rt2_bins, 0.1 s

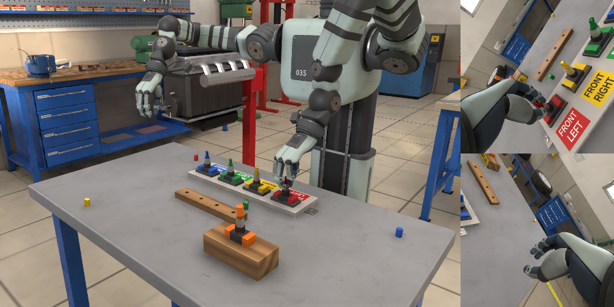R 430 -349 153, 0 1 -100, 97 26 0, 22, tips 12 22 104, 20 56 105, 5 57 105, -8 34 55. L 410 112 60, -1 0 -100, -98 18 1, 6, tips 13 -30 104, 20 -50 105, 5 -49 104, -9 -35 48. Base. Camera 1074 538 411, -70 -63 -34, -67 74 0

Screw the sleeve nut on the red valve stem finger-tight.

0 128 128 128 128 128 128 186 128 128 128 128 128 128 128 128 128 128 128 128 129 128 128 127 127 102 255 128 128 128 128 128 128 128 128 128 128 128 128 128 128 128
